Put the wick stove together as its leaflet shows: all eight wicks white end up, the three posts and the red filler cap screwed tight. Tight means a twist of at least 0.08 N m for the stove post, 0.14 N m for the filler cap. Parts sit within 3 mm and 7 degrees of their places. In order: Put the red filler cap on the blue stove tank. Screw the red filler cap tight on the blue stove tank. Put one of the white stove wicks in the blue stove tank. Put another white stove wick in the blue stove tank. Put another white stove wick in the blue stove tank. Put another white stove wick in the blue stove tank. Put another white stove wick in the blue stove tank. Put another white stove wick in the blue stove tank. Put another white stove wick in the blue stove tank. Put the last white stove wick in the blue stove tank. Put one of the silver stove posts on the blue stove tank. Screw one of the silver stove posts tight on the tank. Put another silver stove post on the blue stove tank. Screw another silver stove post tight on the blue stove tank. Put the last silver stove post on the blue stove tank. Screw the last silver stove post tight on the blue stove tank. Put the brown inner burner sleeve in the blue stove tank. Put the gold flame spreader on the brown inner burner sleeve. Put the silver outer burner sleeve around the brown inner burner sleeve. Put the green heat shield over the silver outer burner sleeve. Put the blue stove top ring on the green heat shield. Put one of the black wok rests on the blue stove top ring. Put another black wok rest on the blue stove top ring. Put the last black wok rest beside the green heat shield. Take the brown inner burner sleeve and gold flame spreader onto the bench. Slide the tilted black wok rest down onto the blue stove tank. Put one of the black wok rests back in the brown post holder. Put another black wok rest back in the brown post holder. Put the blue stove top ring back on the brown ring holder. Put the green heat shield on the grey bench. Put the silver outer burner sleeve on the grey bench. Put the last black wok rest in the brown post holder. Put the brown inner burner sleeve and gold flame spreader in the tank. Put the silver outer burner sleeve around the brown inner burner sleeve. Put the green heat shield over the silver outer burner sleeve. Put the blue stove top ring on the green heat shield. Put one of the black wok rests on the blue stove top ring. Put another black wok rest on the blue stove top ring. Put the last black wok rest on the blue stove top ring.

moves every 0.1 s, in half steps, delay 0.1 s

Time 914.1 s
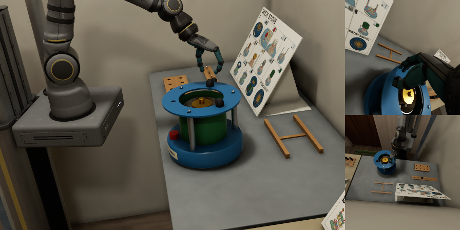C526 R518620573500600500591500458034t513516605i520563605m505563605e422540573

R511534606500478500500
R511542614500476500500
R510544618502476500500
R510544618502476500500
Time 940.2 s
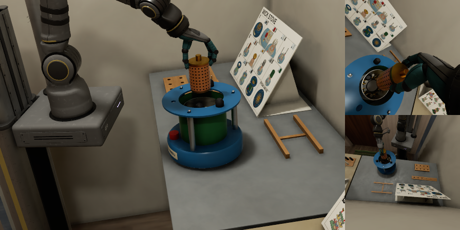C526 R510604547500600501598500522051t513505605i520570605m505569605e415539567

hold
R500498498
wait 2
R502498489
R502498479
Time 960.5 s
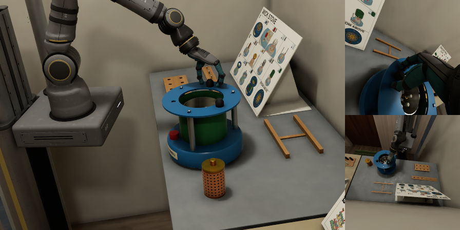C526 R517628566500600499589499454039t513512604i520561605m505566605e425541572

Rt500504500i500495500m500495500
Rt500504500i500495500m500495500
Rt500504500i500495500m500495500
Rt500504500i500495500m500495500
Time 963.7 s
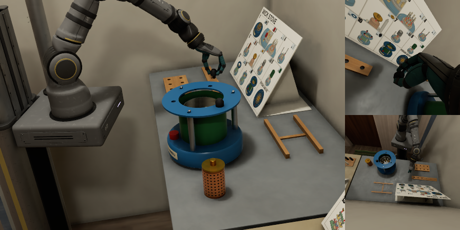C526 R524643621500600500598500481016t513523604i520551606m505553605e441551587

R514556607500484498500
R512552600502484500500
R512546589502486500500
R509540574502488500500
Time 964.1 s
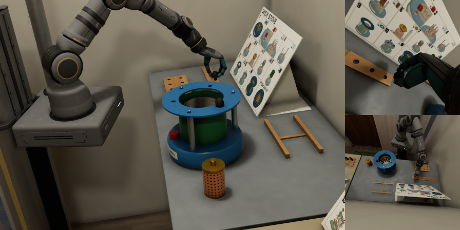C526 R526653640500600499600500490016t513523604i520551606m505553605e448561597

R508536558502490498500
R506530540
R505524524
R502516510500498500500
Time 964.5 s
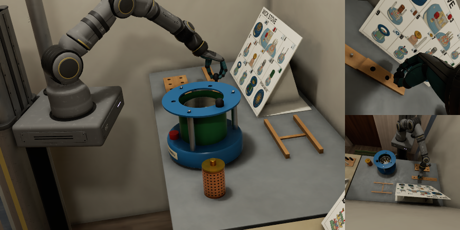C526 R527659650500600500600500495016t513523604i520551606m505553605e452569603

hold
R500502500
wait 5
R500500502
R499502504
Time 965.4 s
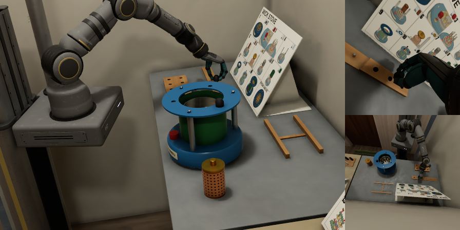C526 R527661651500600499600500496016t513523604i520551606m505553605e452572604

R499506504
R498510500e506508499
R500516498
R500520498
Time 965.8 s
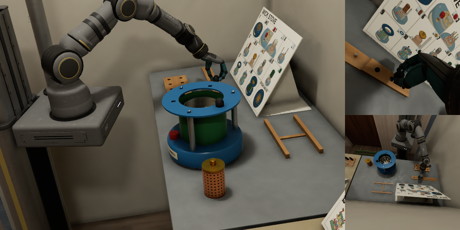C526 R527662652500600499600500496016t513523604i520551606m505553605e453573605

R500520498
R500520498
R500516498
R500512498
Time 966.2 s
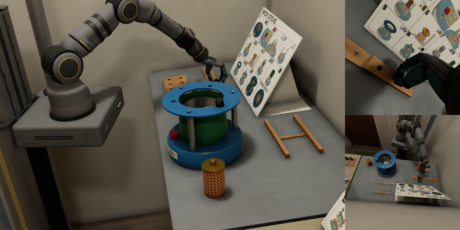C526 R527666652500600499600500496016t513523604i520551606m505553605e454575605

hold
R502502498
hold
hold
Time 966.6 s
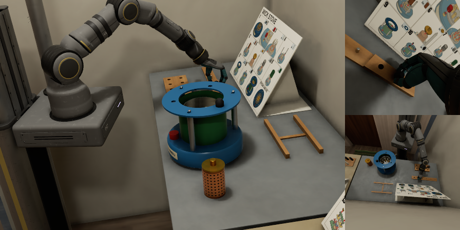C526 R527668652500600499600500496016t513523604i520551606m505553605e454576606

hold
R500504498t501510498i499494498m500496499
R500508498t500503499i500498499m500499499
R500508498t500499500i500501500m500501500
Rt500499500i500502500m500501500
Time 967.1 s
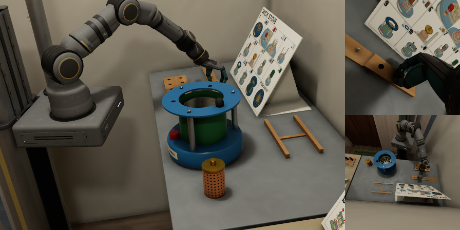C526 R527669652500600499600500496017t513522604i521551605m505553605e454576606

Rt500499500i500502500m500502500
Rt500498500i500503500m500503500
Rt500495500i500507500m500506500
Ri499508500
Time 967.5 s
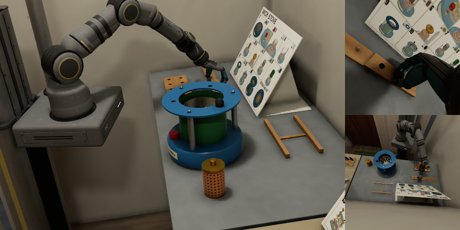C526 R527669652500600499600500496021t512520604i521554605m505556605e454576606

Rt500498500
Ri500503500
hold
R500496498
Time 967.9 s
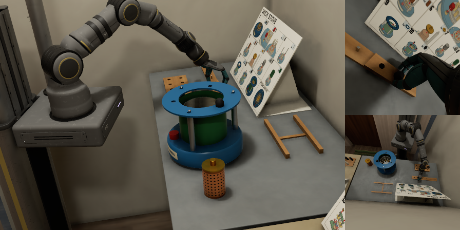C526 R527669652500600499600500496031t512517604i520561606m505561605e454576606

R500482498
R499464496t500499500i500502500m500503500
R499446486500502500500
R498440472500504500500
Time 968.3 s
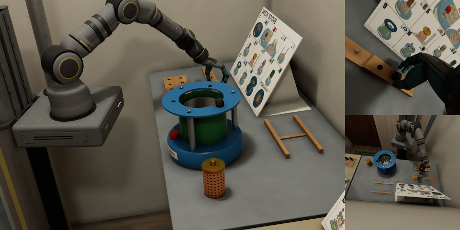C526 R527666651500600500600500496032t512517604i520562606m505562605e454575606

R497442445500510500500
R496446421500514500500
R495446395500518500500
R494442379500520502500
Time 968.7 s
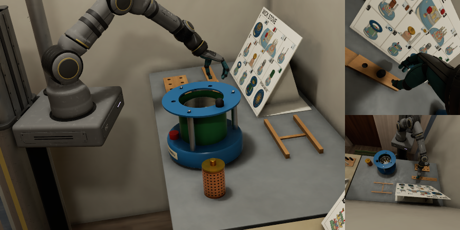C526 R527656642501600500600499490034t512516604i520563606m505564605e451566601

R492436363500522502500
R493432355500524502500
R492430351500524500500
R492430349498524500500
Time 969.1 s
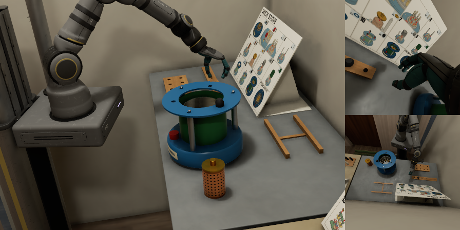C526 R525644618500600500597500477034t512516604i520563606m505564605e444554590

R493430346498526500500
R494430348500526502500
R494430348500526502500
R493434346500526502500
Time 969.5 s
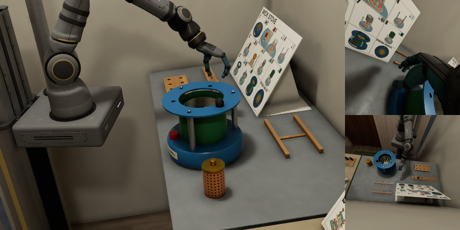C526 R524632592501600501593500462034t512516604i520563606m505564605e435546580

R493440344498526500500
R493448344500526500500
R491454347500526500500
R492458353500524500500
